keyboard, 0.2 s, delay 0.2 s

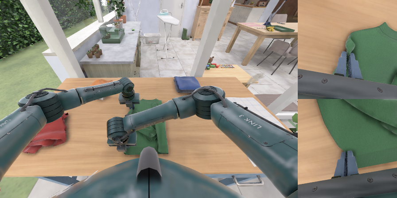R -108 530 218, -1 99 14, 100 1 1, 4. L -108 528 458, 1 98 17, 100 -1 1, 7. Base. Head 0 45. Camera 1365, 0 70 71, 100 0 0

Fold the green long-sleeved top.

R> x1 L> d1 x1
